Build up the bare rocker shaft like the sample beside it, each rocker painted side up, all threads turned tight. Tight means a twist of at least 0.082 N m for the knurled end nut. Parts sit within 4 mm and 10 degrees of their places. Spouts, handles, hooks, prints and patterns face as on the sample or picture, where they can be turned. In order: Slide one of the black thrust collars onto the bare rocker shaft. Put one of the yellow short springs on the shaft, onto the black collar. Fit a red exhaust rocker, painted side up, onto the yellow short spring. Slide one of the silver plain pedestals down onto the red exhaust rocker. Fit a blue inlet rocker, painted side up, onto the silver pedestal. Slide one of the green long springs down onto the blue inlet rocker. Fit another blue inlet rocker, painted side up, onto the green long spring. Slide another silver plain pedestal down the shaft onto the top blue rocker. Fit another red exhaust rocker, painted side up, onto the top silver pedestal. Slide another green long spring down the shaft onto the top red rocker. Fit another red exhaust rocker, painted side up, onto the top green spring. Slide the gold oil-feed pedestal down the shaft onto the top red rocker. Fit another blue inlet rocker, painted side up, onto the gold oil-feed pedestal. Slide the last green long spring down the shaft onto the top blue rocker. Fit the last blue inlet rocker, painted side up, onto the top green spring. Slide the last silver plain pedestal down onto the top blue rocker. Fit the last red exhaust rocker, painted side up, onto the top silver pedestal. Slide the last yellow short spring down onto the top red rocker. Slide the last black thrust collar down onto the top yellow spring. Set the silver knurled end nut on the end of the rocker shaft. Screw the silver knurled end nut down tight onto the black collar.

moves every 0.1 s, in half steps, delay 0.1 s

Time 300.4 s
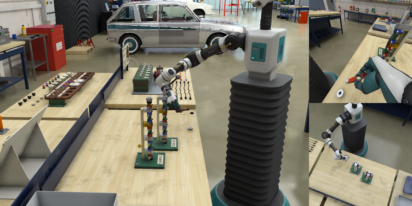C519 R541672720550587498494501400011t515528624i515562626m506545563r490543556l478542551e569608801

R487474453498544500500
R489474455500544500500
R489472457500544500500
R491470459500544500500
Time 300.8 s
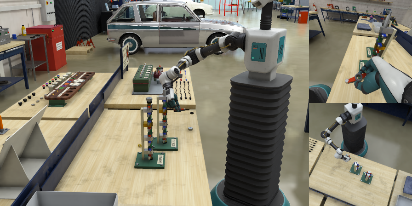C519 R538667711547587483466500406011t515528624i515562626m506545563r490543556l478542551e569604804

R491468463500544502500
R494466466500542500500
R494466468500544500500
R494464470500544500500
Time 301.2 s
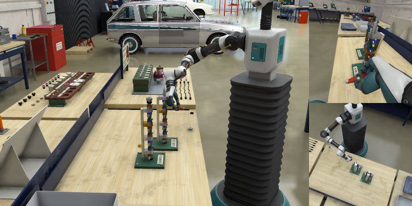C519 R536662703540587471441501419011t515528624i515562626m506545563r490543556l478542551e570604806

R496462472500544500500
R496460476500542500500
R496460478500544500500
R495458480498544500500
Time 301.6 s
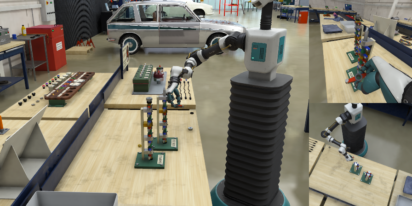C519 R534655698531587461421501439011t515528624i515562626m506545563r490543556l478542551e574610805

R496456478498544500500
R497456480500544500500
R498458478500544500500
R497458480502542500500
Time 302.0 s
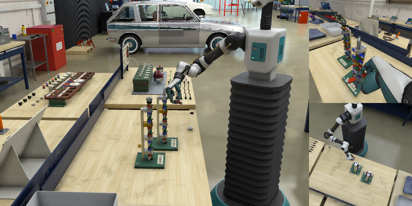C519 R532647694518586453406500465011t515528624i515562626m506545563r490543556l478542551e580624798

R496458478500542500500
R497458480502542502500
R497458480502542502500
R496456478502542500500
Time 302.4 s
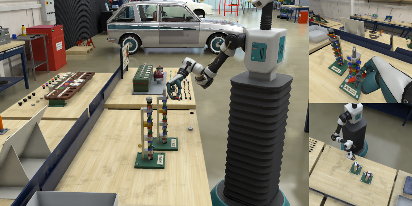C519 R531640691504586450400500493011t515528624i515562626m506545563r490543556l478542551e589641776

R496456478500542500500
R496456478500542500500
R494458478502542500500
R494456476502542500500
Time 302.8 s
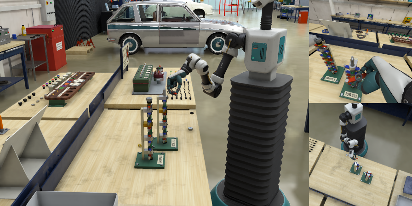C519 R529632687490586450402501522011t515528624i515562626m506545563r490543556l478542551e598647747

R494456476502542500500
R494458476502542502500
R494462478502538502500
R495464480500534502500
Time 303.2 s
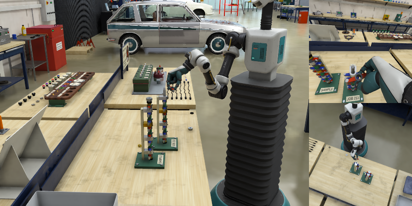C519 R527624683477587456412501548011t515528624i515562626m506545563r490543556l478542551e602642725

R495470484500528500500
R495476488500522500500
R497482490500516500500
R500486494500510500500
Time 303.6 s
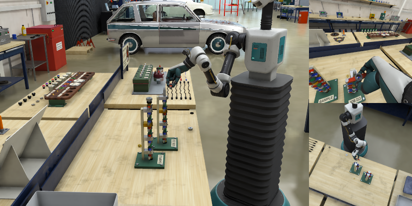C519 R525619680468587462423500564011t515528624i515562626m506545563r490543556l478542551e602636715

R502490496500506500500
hold
hold
hold
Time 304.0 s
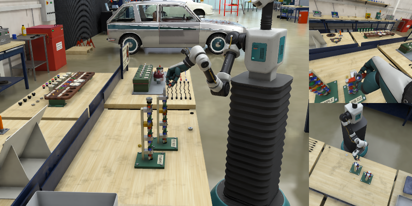C519 R525618679467587464427500568011t515528624i515562626m506545563r490543556l478542551e602635712

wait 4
R504494502
hold
R504496502
R504496502
hold
hold
R492496501500500502500
R480496501
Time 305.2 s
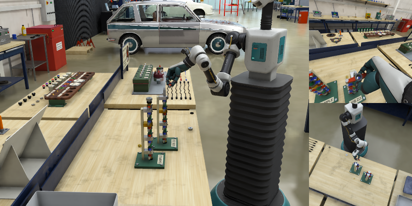C519 R525618679467587464427500568011t515528624i515562626m506545563r490543556l478542551e602635712

R470498502
R468498502
R476502502
R486502501
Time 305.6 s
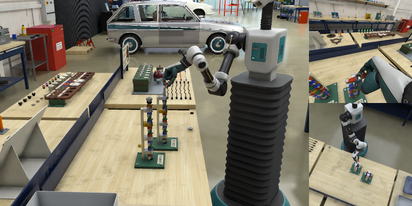C519 R520618679466587464427500568011t515528624i515562626m506545563r490543556l478542551e597634714

R498510500
R502514500
R504518500
R504516500
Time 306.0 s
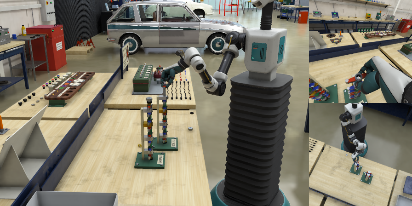C519 R517620679466587464427500568011t515528624i515562626m506545563r490543556l478542551e596635716

R504518502
R504522502
R502530502
R504536500
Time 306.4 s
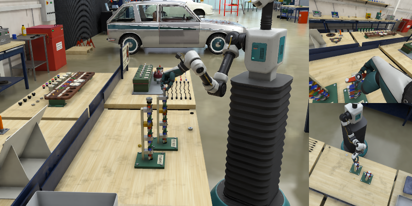C519 R517625679466587464427500568011t516528624i515563626m506545563r490543556l478542551e598637718

R504532500
R504520500
R504510502
hold
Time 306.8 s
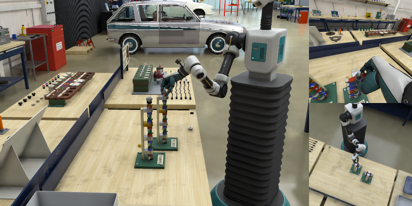C519 R517631679466587464427500568011t516528624i515563626m506545563r490543556l478542551e600639721

hold
hold
R504496500t501505499i501494498
Rt500499500i500499500
